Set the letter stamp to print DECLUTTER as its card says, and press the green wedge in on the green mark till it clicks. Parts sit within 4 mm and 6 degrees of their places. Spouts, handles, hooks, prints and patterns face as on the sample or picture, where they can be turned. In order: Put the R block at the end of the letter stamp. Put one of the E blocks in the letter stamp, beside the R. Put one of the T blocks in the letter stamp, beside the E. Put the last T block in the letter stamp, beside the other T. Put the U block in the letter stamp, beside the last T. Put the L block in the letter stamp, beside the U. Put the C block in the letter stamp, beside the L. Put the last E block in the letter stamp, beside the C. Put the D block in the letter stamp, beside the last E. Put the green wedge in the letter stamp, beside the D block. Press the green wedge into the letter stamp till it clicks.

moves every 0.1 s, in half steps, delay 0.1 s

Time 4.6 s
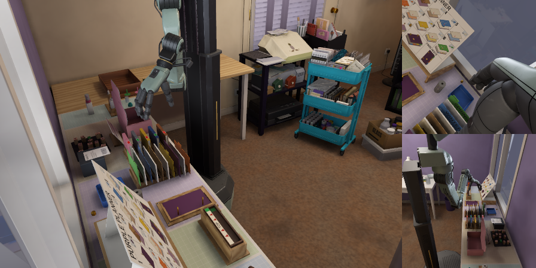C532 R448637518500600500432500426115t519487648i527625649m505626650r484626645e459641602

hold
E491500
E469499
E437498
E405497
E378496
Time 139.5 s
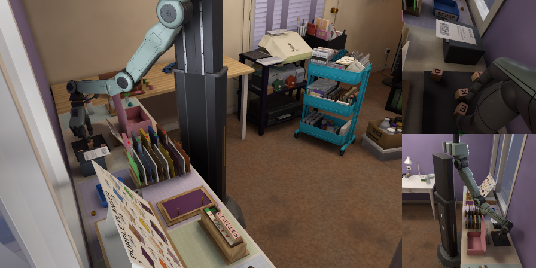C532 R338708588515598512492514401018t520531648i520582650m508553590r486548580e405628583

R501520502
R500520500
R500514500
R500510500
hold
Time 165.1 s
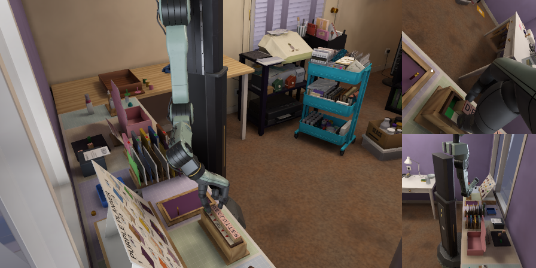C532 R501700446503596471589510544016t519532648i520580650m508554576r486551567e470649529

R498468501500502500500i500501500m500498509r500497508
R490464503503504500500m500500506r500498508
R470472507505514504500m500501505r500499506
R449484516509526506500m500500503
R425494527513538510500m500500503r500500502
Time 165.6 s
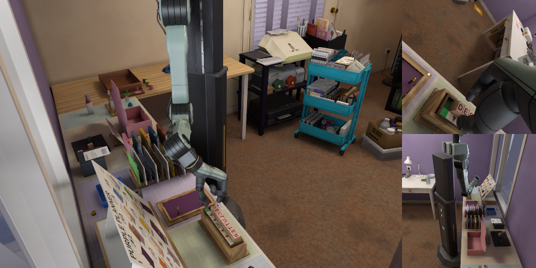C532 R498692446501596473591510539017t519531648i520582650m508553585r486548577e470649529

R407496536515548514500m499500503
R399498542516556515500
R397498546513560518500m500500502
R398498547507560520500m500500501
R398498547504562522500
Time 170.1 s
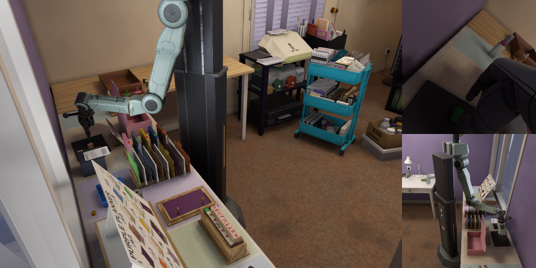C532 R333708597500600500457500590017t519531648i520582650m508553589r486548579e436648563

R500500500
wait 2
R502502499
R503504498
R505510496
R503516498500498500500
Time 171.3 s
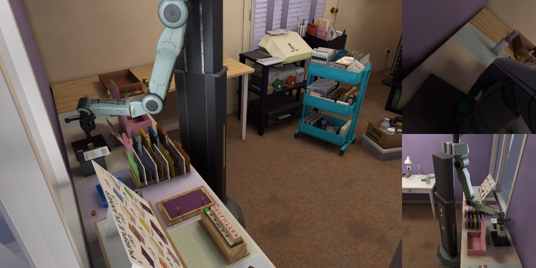C532 R334714596500600500456500590017t519531648i520582650m508553589r486548579e437648563

hold
hold
Rt500502500i500497500
Rt500506500i500493500
Rt500509500i500495500
Rt500503500i501495500
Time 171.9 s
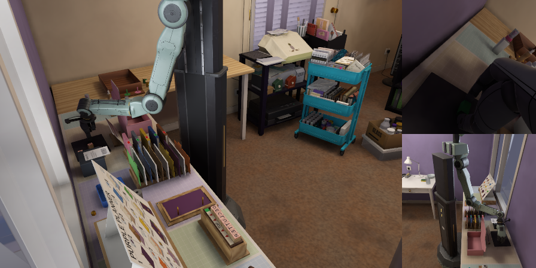C532 R334715596500600500456500590011t519535648i520578650m508553589r486548579e436648563

Rt500498500i500498500
Rt500503499i501492498m500500499r500500499
Rt502511497i502487496m500500496r500500497
Rt502517495i502485495r500500496
Rm500500496
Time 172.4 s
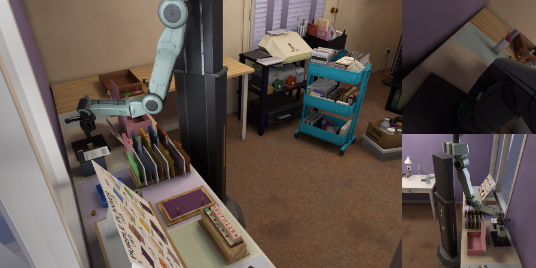C532 R334715596500600500456500590009t519536648i521574650m508553587r486548577e436648563

Ri502486496m500500496r500500497
Rm500500496r500500497
Rm500500496r500501497
Rm500500496r500501497
R500494500
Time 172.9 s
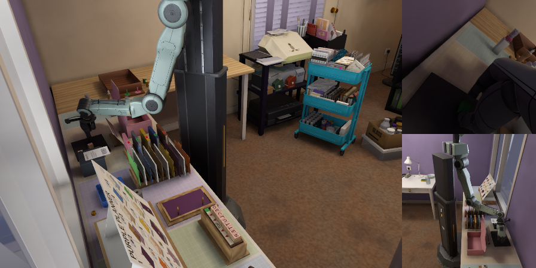C532 R334715596500600500456500590008t520537648i521574650m508553581r486549572e436648563

R500484500i503485495m500500497r500501497
R500470500
R500452500i502485495m500501497r500501498
R504446492
R510452477503496500500t502515496r500502498
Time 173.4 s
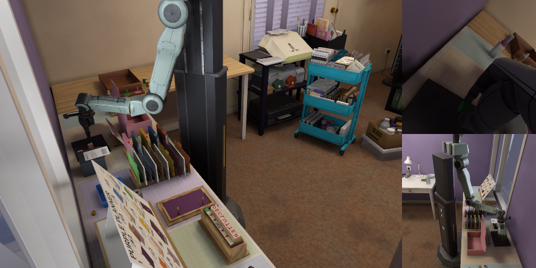C532 R334706596500600500456500590008t520537648i521574650m508554576r486550569e437649563

R521460454507490500500
R533466427510486500500
R547468409510484500500
R557468399507484500500
R563468397505484496500
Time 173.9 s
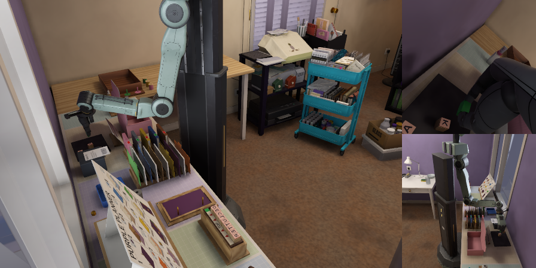C532 R344695576499600508445493583008t520537648i521574650m508554575r486552567e450652558

R564468399500486493500
R563470397499484488500
R560474394502478486500
R561480396509468486500
R558484401519458488500
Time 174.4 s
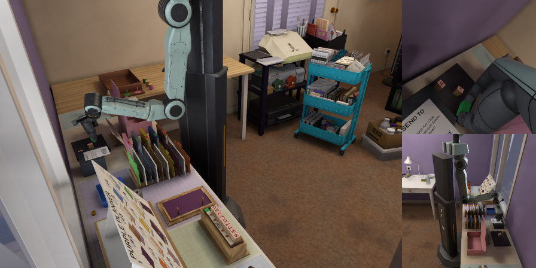C532 R362687548505599513429494570008t520537648i521574650m508554575r486552567e460653556

R557486409524450492500
R556484415526446495500
R557482419520450497500
R562484420508456497500
R566486425490472493500
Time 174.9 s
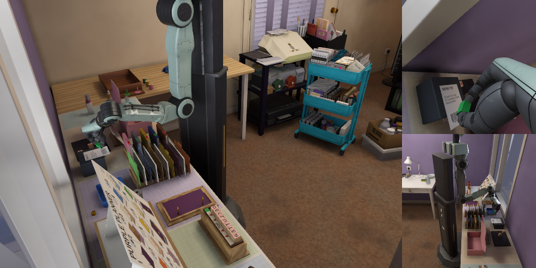C532 R378682525497594533405487529008t520537648i521574650m508554575r486552567e468654559

R562486433468494487500
R560486440453510481500
R562482440447520477500
R571478438447522477500
R582478433450518480500
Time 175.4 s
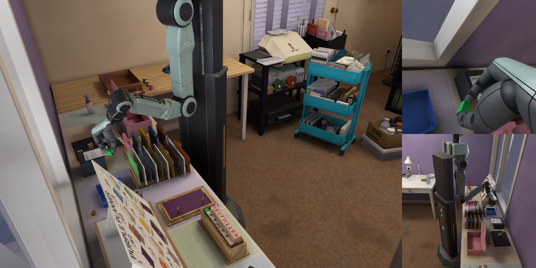C532 R394678508510599499407510535008t520537648i521574650m508554575r486552567e470654561

R590484434460512487500
R594494439472504496500
R593502444480498500500
R589510448486492501500
R585514450491488502500
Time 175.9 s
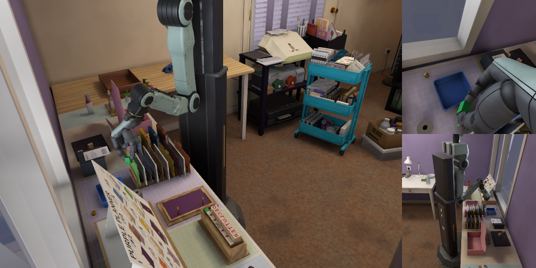C532 R419675491514594470410525535008t520537648i521574650m508554575r486552567e474653569

R585516450495484504500
R584520452500480503500
R585524450504480502500
R590524447507478502500
R595524446508474504500
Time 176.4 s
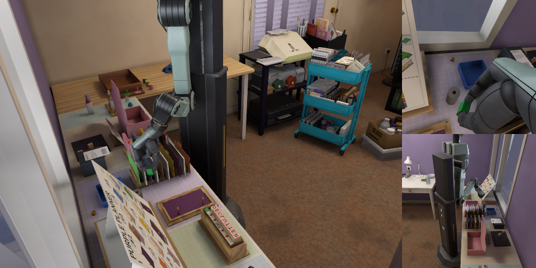C532 R442680478515595473404521520008t520537648i521574650m508554575r486552567e470653571

R602524443509468506500
R608524438513464508500
R612524435514462512500
R613520437514460515500
R612514440514458515500
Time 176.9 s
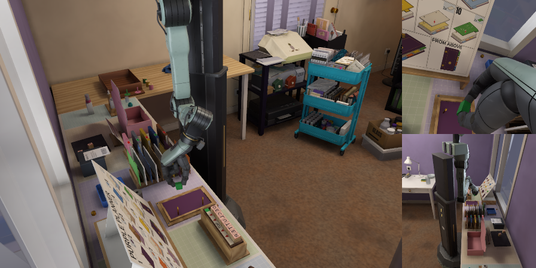C532 R471687462511599489401510491008t520537648i521574650m508554575r486552567e470654556

R609510445514456515500
R597508456512462513500
R580508467508470511500
R554508479505478506500
R533512487502486503500
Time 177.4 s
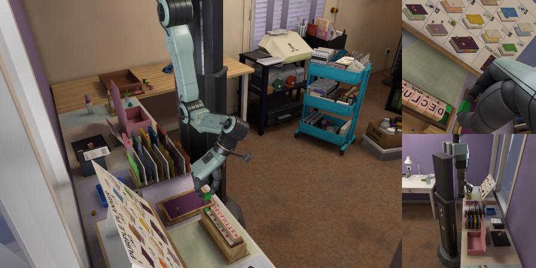C532 R496689451498600502409499459008t520537648i521574650m508554575r486552567e480651540

R515516494501494502500
R504518499
R500512500
hold
hold
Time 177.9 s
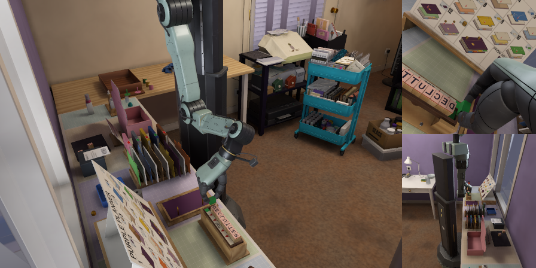C532 R499693450497600503411499455008t520537648i521574650m508554575r486552567e482651538

hold
R498502501500500497500
R497508500504502495500
R496510498507504492500
R496510495506502491500
R495510496504500489500
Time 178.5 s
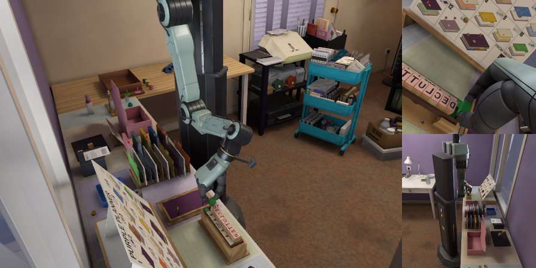C532 R499694450501600505410503456008t520537648i521574650m508554575r486552567e482651538

R496512498504500489500
R497510500504500492500
R499510498504500495500
R499510498504500495500
R499510498
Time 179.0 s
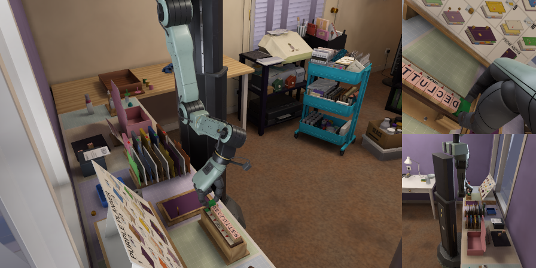C532 R498698449510599510411513457008t520537648i521574650m508554575r486552567e480650537

R499508498
R497504500
R497500500
R497500500
R497502500498500501500
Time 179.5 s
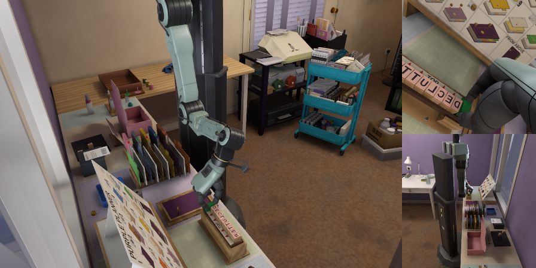C532 R498699449511599510411514457008t520537648i521574650m508554575r486552567e480651537

R500504500496500508500
R504506502492500513500
R504508502492500516500
R504508502494500515500
R504506502494500512500
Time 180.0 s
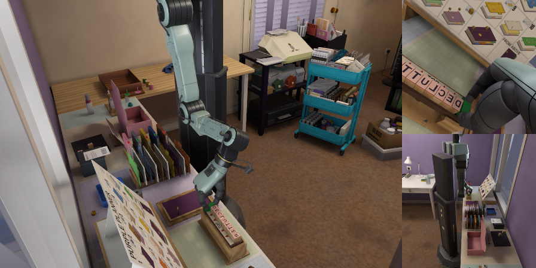C532 R498700449502600506410505456009t520536648i521574650m508554575r486552567e481651538

R503504500495500506500
Rt503516496i502486496
R500500500
hold
hold
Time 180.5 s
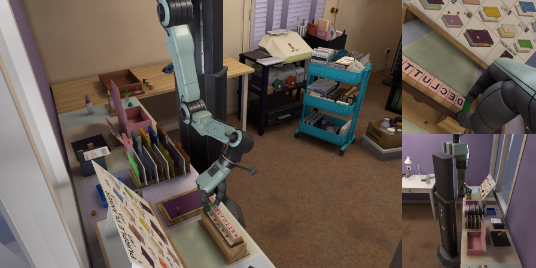C532 R499701449497600503410499456008t520536648i521574650m508554575r486552567e482651539

Rt501510498i501491498
R498498501t500502500i500498500
Rt500499500i500501500
hold
Rt500499499i500501499
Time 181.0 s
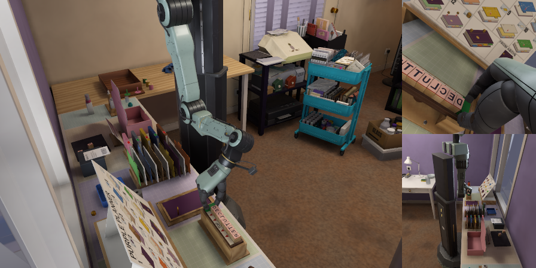C532 R499701450497600503410499456010t520535649i521575651m508554575r486552567e482651539

hold
R500498500t500496500i499504500
R500496500t500495500i499505500m500500502r500498505
R500492497m500499509r500498506
R502488499t500499500m500499507r500499506
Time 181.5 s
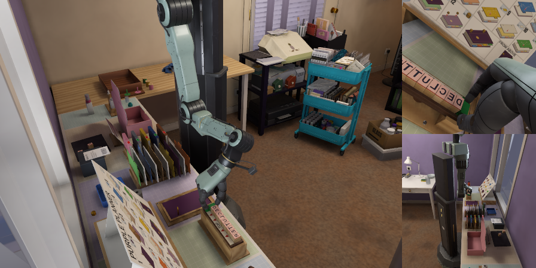C532 R498701450497600503410499456016t519531648i520579650m508554576r486551568e482651539

R503486500i500501500r500499507
R504484502499498498500m500498505r500499506
R509486506498498497500r500499505
R513490510498498497500m500499504
R518496511498498497500m500501502
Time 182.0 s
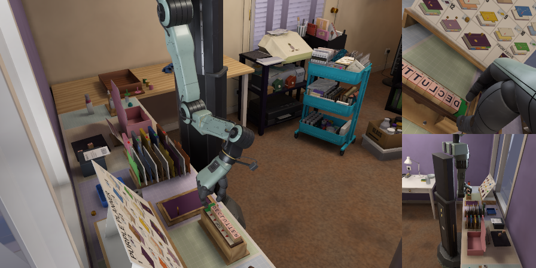C532 R500697450498600502411499455017t519530648i520582650m508551586r486549579e482651539

R521500511499498498500m500501502
R517506510499498498500
R510508507m500501502
R505510504
R501510502
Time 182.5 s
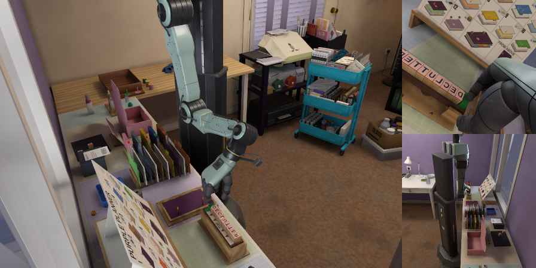C532 R504697452500600500411500454018t519530648i520582650m508552589r486549580e482651541

R498512501
R500516503
R500518503
R500520503
R500522503
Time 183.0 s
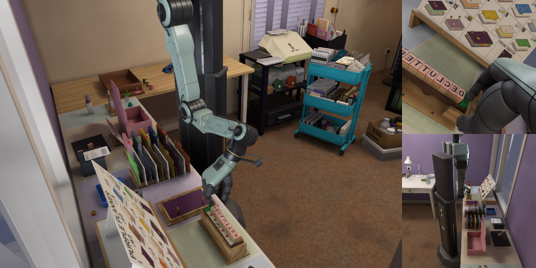C532 R504698452499600499411499454018t519530648i520581649m508552590r486549580e482651541

R501524504
Ri499502501
Ri499502502
hold
hold
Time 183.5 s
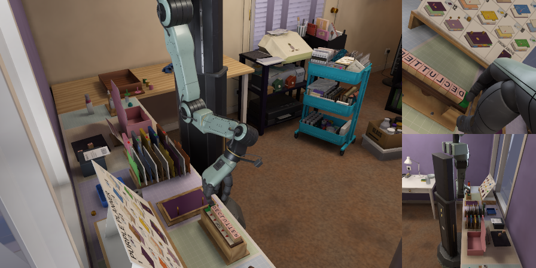C532 R504698452499600498411498454017t519530648i520581649m508552590r486549580e482651541

R500514503t500498500i499505501
R500502503t500494501i499510501
R498482501t500491500i499514500
R499458498t500489500i499518499
R505450484i500508499
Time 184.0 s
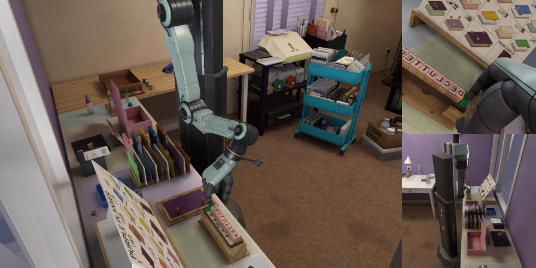C532 R505697453499600500411499454027t519525649i519590651m508552590r486549580e482651541

R512456463500502500500t500495500i500501499
R522462436500502503500
R528462414498502504500i500498500
R531458401
R531456396498500501500
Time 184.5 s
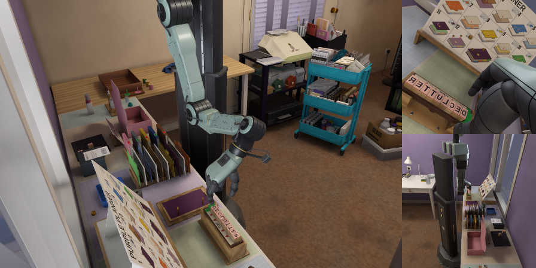C532 R509685440498600499411498455039t519517648i519596650m508552590r486549580e489647528

R530456397
R528458404
R524466422
R520474440496498498500
R513482460
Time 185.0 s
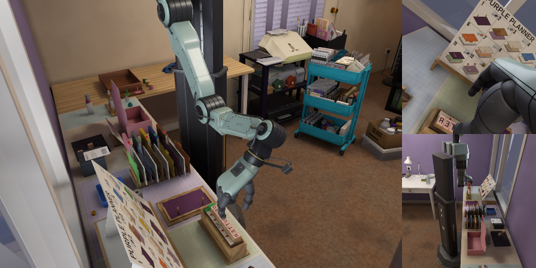C532 R517673413497600499411497455039t519516648i519596650m508552590r486549580e501631505

R506488478
R503496490
hold
hold
hold
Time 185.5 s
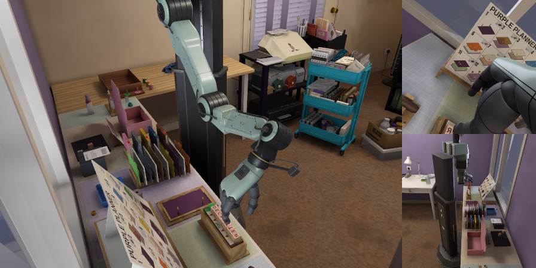C532 R518671407498600498411497455039t519516648i519596650m508552590r486549580e503627500

hold
hold
hold
hold
hold
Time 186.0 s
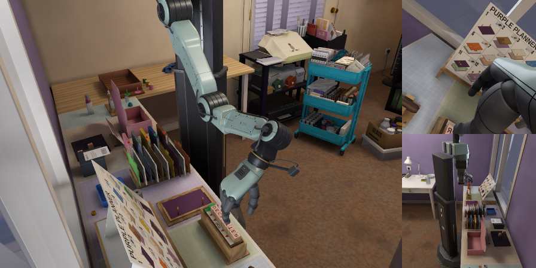C532 R519671407498600498411497454039t519516648i519596650m508552590r486549580e503627500

hold
hold
hold
hold
hold
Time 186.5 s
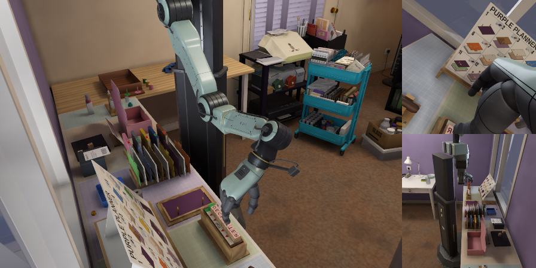C532 R519671407498600498411497454039t519516648i519596650m508552590r486549580e503627500

done
